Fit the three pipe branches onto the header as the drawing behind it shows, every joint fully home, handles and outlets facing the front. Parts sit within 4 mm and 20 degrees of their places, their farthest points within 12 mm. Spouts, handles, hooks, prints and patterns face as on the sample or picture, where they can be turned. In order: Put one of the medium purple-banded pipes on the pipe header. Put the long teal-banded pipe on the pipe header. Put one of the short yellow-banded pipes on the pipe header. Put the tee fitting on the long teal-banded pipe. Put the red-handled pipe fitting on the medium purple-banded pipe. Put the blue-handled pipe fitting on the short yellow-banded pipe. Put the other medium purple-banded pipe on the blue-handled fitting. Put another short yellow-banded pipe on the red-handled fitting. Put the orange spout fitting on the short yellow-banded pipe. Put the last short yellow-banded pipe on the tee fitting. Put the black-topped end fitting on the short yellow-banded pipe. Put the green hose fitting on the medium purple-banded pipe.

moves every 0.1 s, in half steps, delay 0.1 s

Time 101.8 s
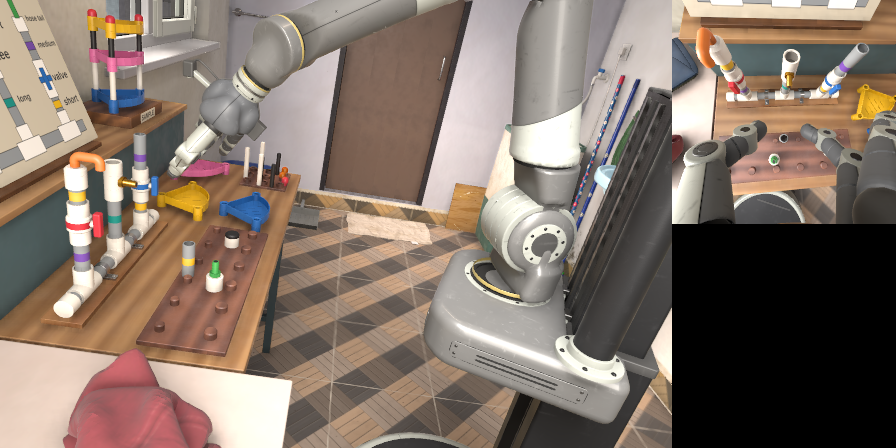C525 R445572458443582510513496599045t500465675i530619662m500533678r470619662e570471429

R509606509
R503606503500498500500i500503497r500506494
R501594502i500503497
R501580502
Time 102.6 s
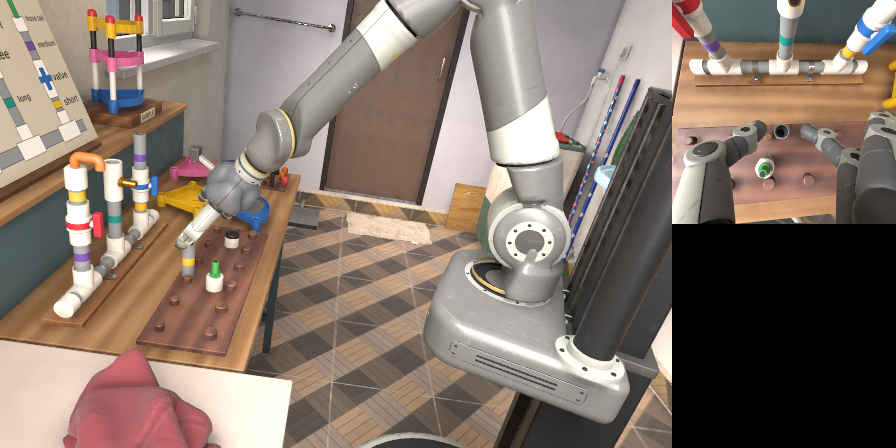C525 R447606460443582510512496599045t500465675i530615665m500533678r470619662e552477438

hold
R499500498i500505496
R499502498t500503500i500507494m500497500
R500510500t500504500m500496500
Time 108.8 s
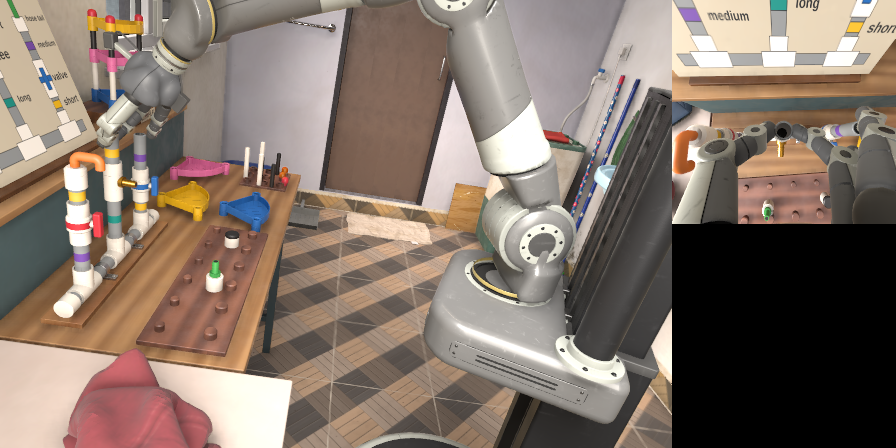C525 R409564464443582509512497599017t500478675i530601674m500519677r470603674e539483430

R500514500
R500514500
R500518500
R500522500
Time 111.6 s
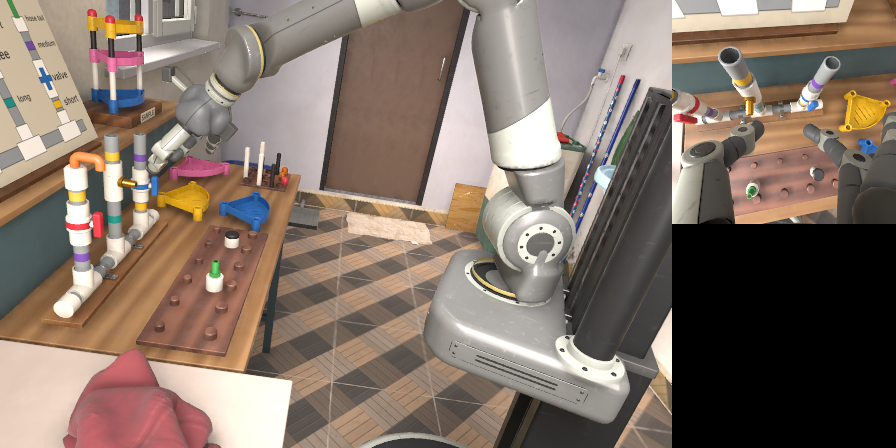C525 R430576475444582515521497598053t500461676i530624657m500537678r470624658e551477432

R558568540500514500500
R557568540502514499500
R558568540501514497500
R559568539499514498500
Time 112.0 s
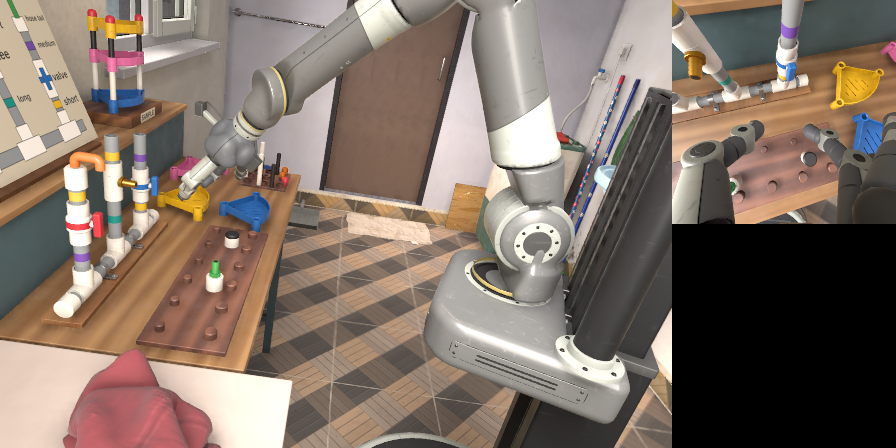C525 R444594485447582522533497594053t500461676i530624657m500537678r470623658e551477434

R558568540500514500500
R557568538502512499500
R548562533502510499500
R538554525500508500500
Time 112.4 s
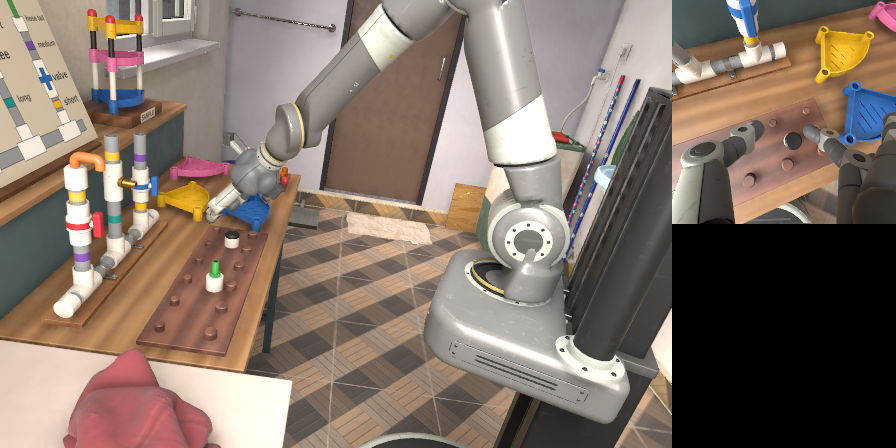C525 R457609494449582527542496591053t500461676i530624657m500537678r470623658e550479442

R523542516
R510528507
R503516501
hold
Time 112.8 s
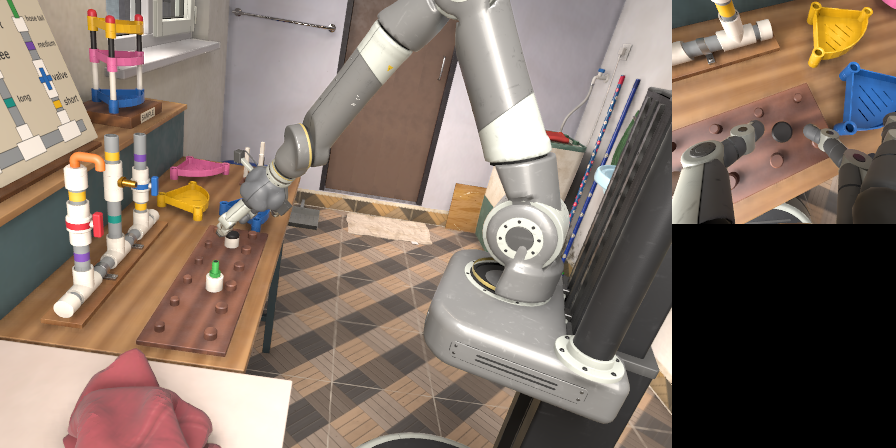C525 R461617497450582528545496589053t500461676i530624657m500537678r470623658e549481451

hold
hold
R502508499t500505500m500495500
R502518499
R503524501
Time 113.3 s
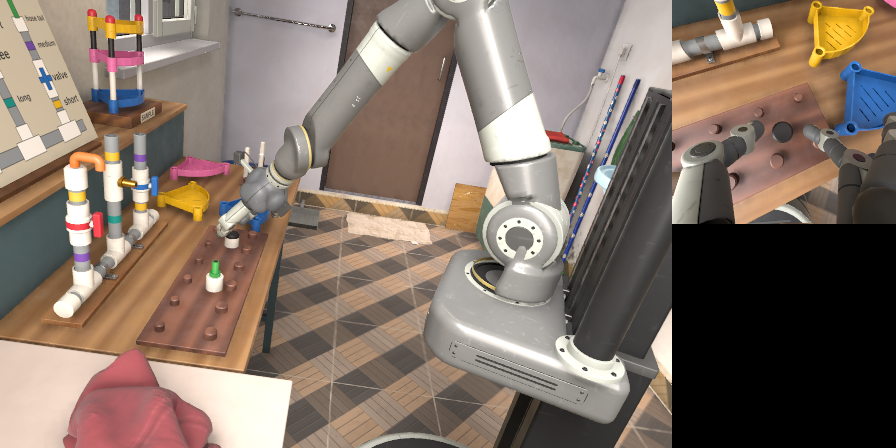C525 R461617497450582528544496590053t500461676i530624657m500537678r470623658e548482452

R502524499t500505500m500495500
R502520499t500505500
R500514500t500505500m500496500
R500508500t500505500m500496500
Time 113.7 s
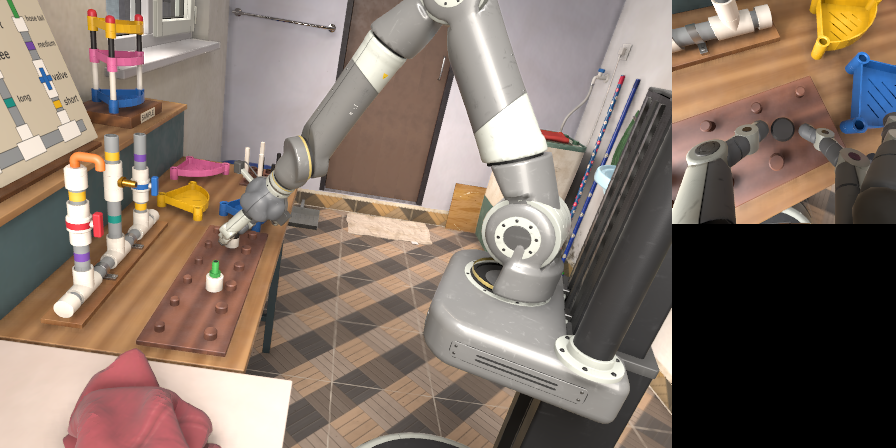C525 R462623497450582528544496589041t500467676i530624657m500531678r470623658e546484456

R500504500t500505500m500496500
Rt500504500m500496500
Rt500505500m500496500
Rt500504499i500499501m500492498r500501499
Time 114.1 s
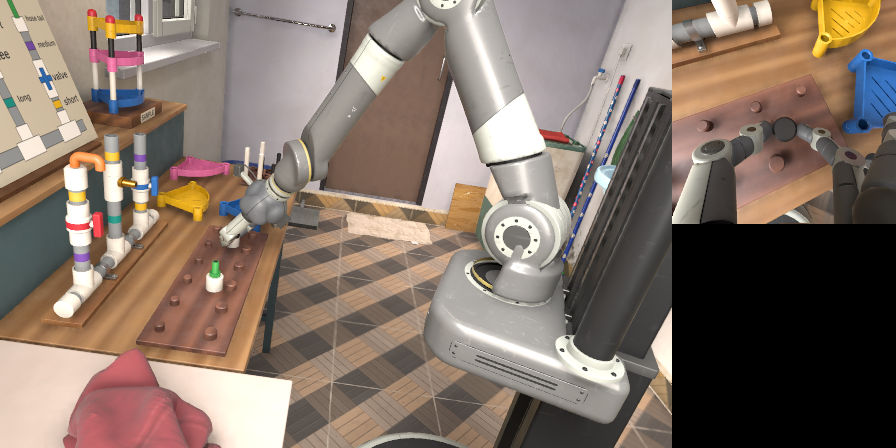C525 R461624497450582528544496590030t500473676i530624657m500526678r470623658e546485457

Rt500514495i500495505m500476491r500498502
Rt500524490i500493506m500463482r500494505
R500498500t500527488i500492506m500460480r500491507
R500486500t500528488i500492506m500460480r500491507
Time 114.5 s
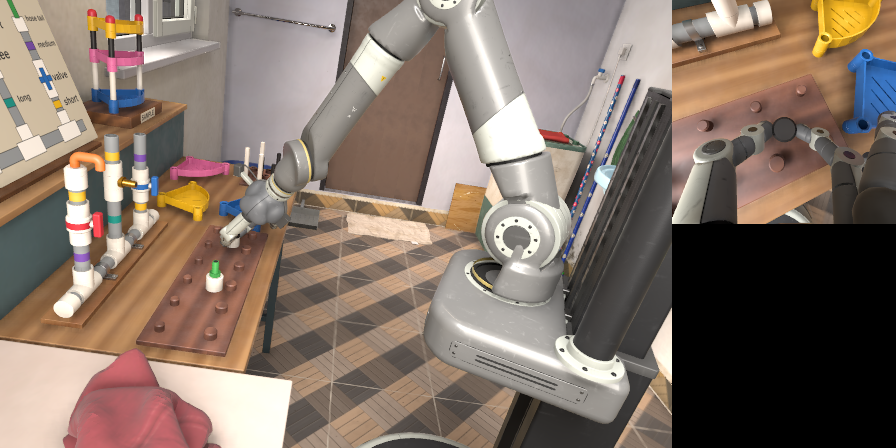C525 R461624497450582528544496590026t500475675i530619662m500524677r470618663e546485457

R498468501i500492506r500494504
R496448495i500492505r500498502
R488434488i500492505
R478432481500498500500i500492505r500501499
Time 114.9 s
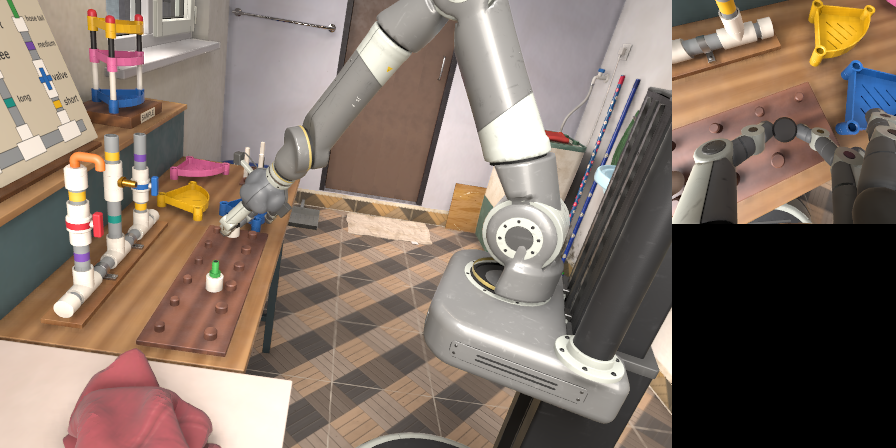C525 R461616496450582528544496590025t500475675i530609669m500524677r470608670e549482452

R471438476500496500500i500492505r500499501
R467438471500496500500i500492504r500496502e510488445
R459432462500494500500e513488450
R454428457501494497500e512492453
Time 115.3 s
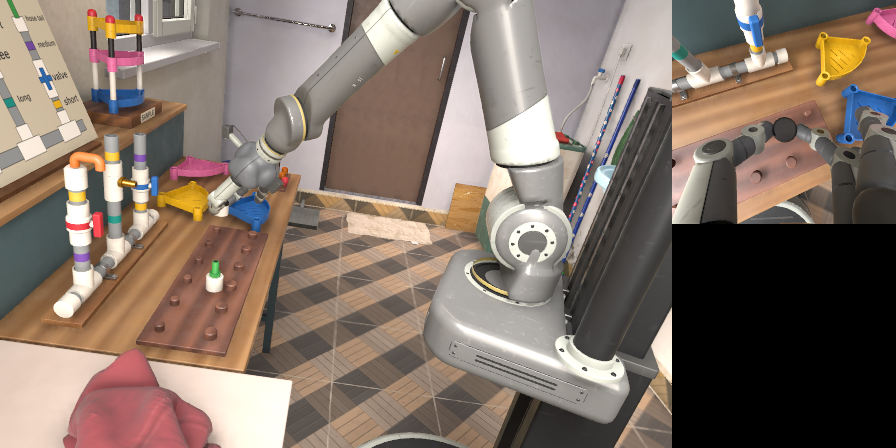C525 R455603491449582527542497591025t500475675i530600674m500524677r470607671e552477438

R449426455502494499500i500496502r500496502e510494458
R450428457500494500500r500495502e509496467
R449428455500492500500
R449428455500492500500i500499500r500495502
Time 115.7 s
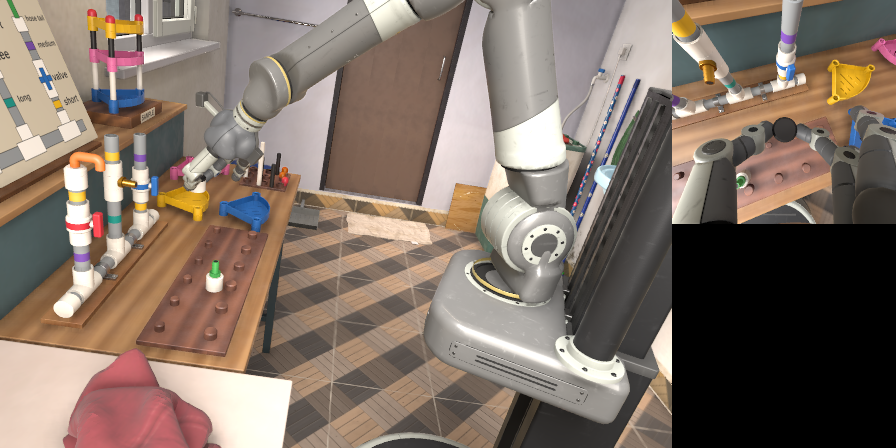C525 R443584480448582524537496593025t500475675i530595676m500524677r470600674e555476429

R449426455500492500500r500495502
R449428455500492500500
R449428455500494500500
R452432458500496500500
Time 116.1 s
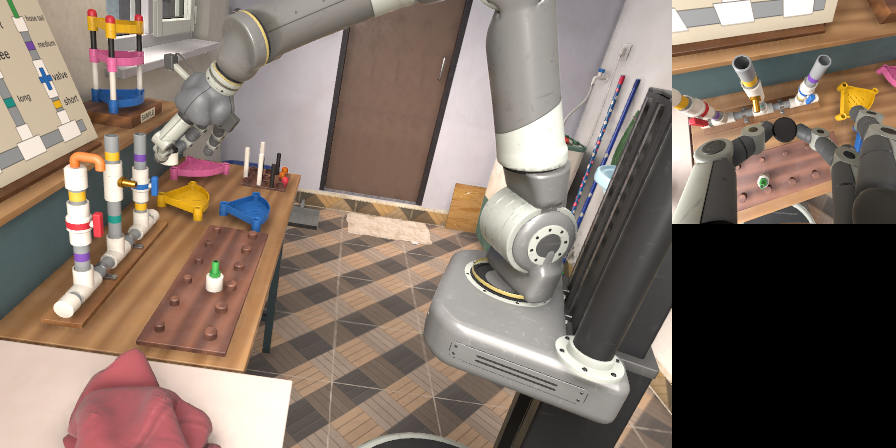C525 R431568470447582521532496595025t500475675i530594676m500524677r470595676e555475425

R459440463500496500500
R466452469
R475466478499498503500
R485478487499498503500
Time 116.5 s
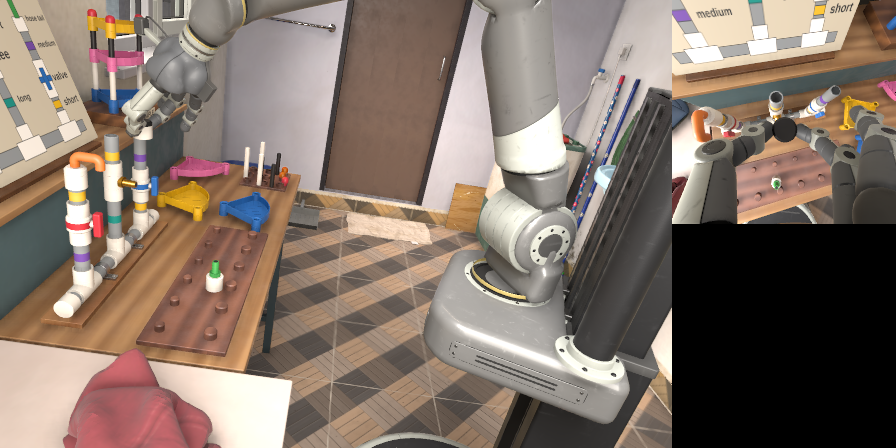C525 R423557463447582520530496595025t500475675i530594676m500524677r470595676e553477423

hold
hold
hold
hold
R486500504
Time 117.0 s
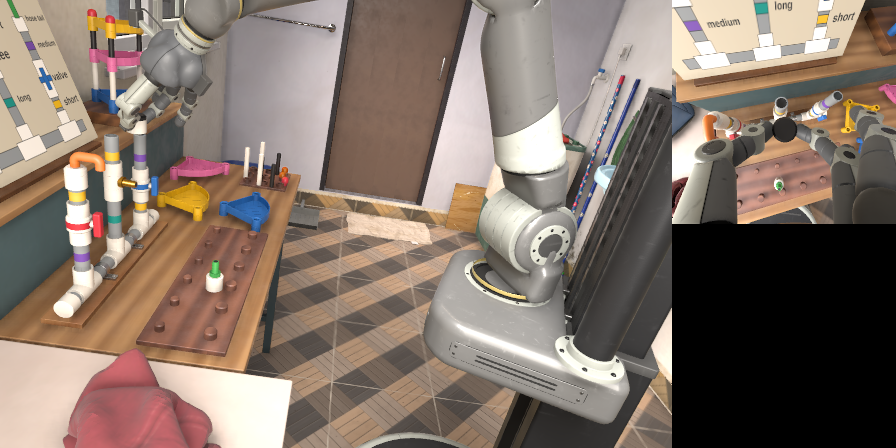C525 R422554461446582520529496596025t500475675i530594676m500524677r470595676e552477423

R468502506
R451506509
R446510511
R458514510
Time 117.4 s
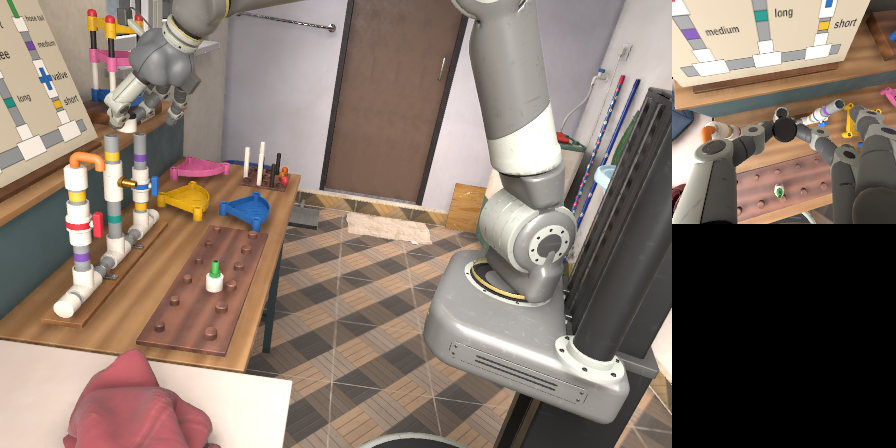C525 R415554462446582519529496596025t500475675i530594676m500524677r470595676e546480423

R478518505
R492512501
R497506499
R500506500
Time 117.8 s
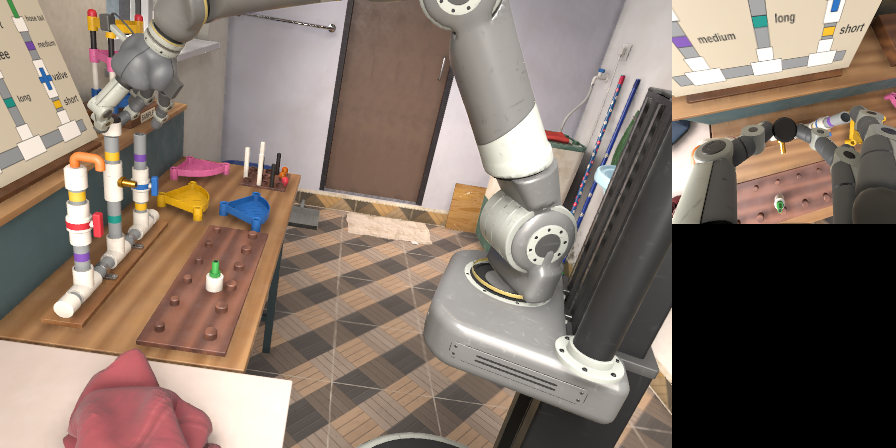C525 R409558464446582519529496596025t500475675i530594676m500524677r470595676e539483423

R502506499
R500508500
R500512500502500499500
R502516499
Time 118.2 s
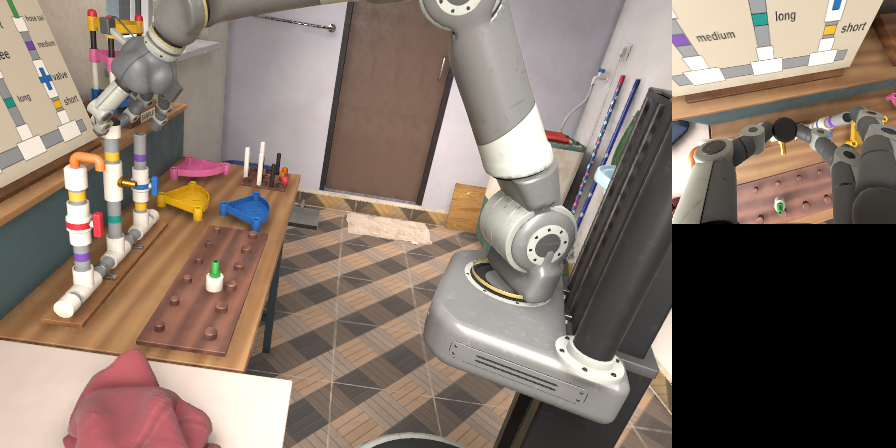C525 R409559464446582520529496596025t500475675i530594676m500524677r470595676e539483423

R500518500
hold
R500512500
hold
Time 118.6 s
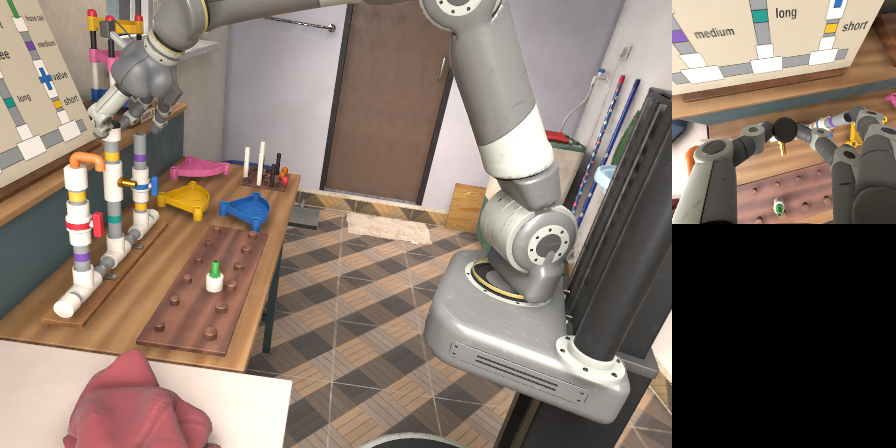C525 R409560464446581520529495596025t500475675i530594676m500524677r470595676e539484422

hold
R500516500
R500520500
R500524500
R498524501
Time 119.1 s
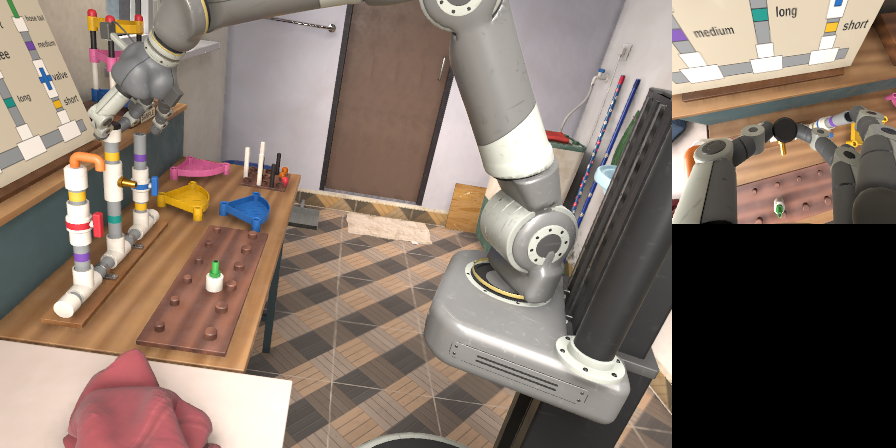C525 R409561463445581520529495596025t500475675i530594676m500524677r470595676e539484422

R498526501
R500526500
R501526502
R501526502
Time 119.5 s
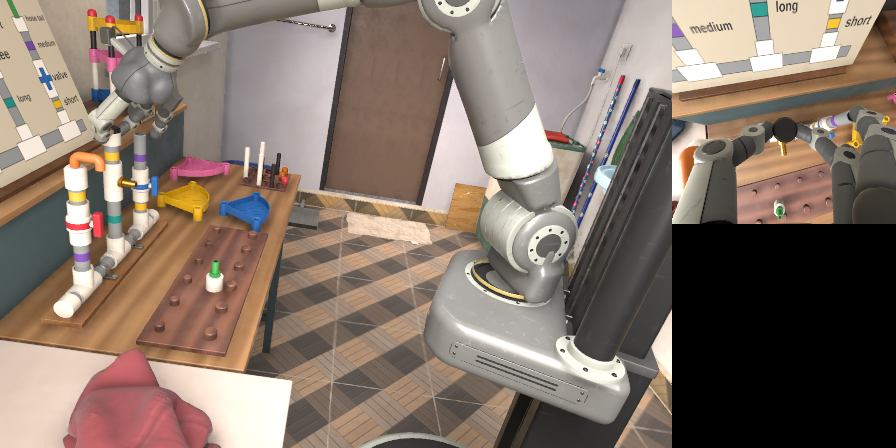C525 R409563463445581520529495596025t500475675i530594676m500524677r470595676e539484422

R500528500
R500528500
R500528500
R500530500
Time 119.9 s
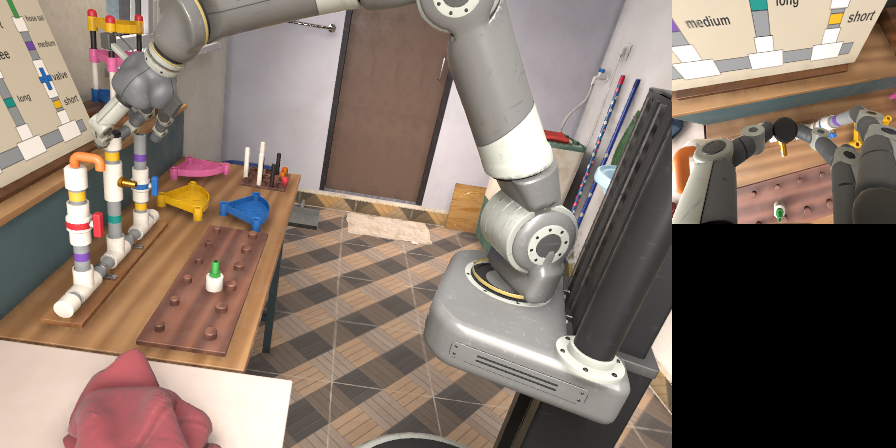C525 R409565464445581520529495596025t500476675i530594676m500524677r470595676e538484422

R500534500
R500538500498500496500
hold
R500538500
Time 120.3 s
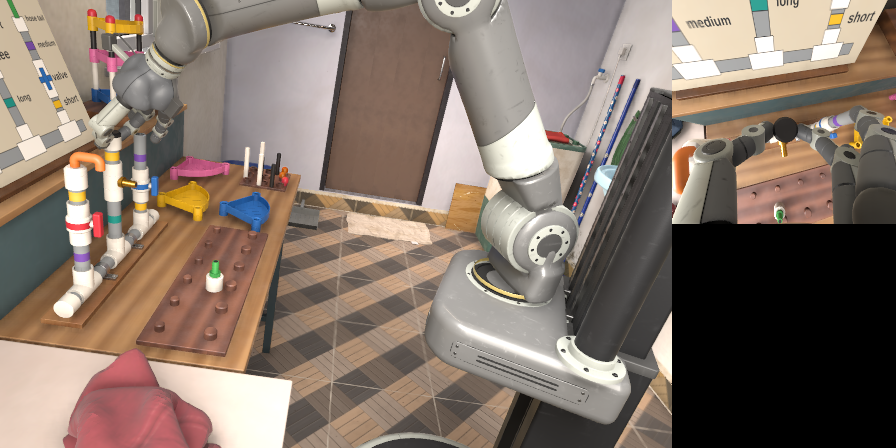C525 R409565463444580520529496596025t500476675i530594676m500524677r470595676e538484422

hold
hold
R500518500t500513495m500478492
R500500500t500499500m500499500
R498498501t500498500m500501500
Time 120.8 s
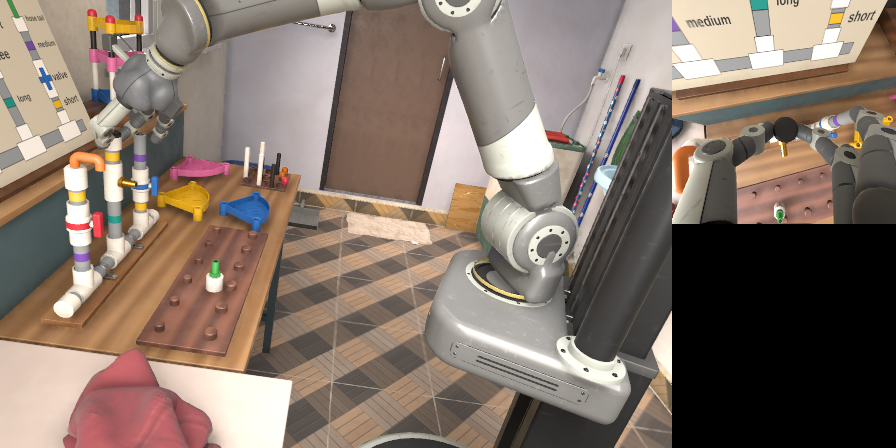C525 R409565463444581520529496596025t500476675i530594676m500524677r470595676e539484422

R498498501t500498500m500502500
Rt500497500m500502500
R501496502t500492500i500509496m500507500r500509496
R507486501t500485500i500519490m500514500r500519490
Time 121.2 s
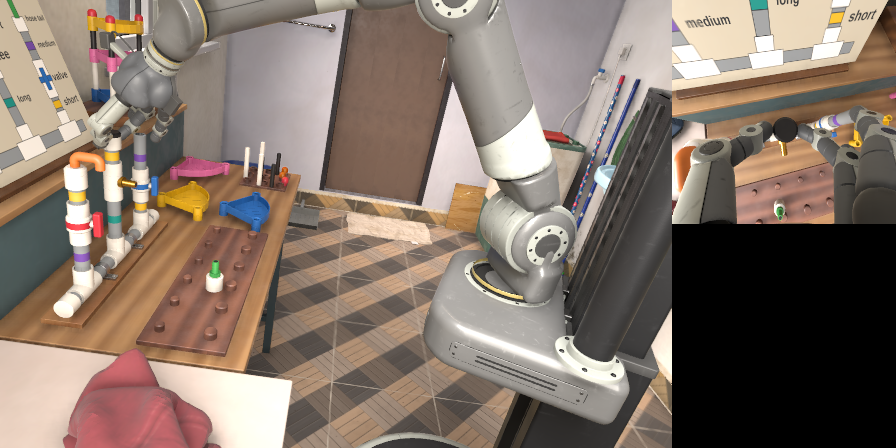C525 R409564463446582520529496596032t500473675i530594676m500528678r470595676e538484422

R517478499t500487501i500520488m500511501r500520488
R537484494500498500500i500516489r500516489
R556500492500496500500i500512490m500502500r500512491
R567528487500494500500i500509493r500509493
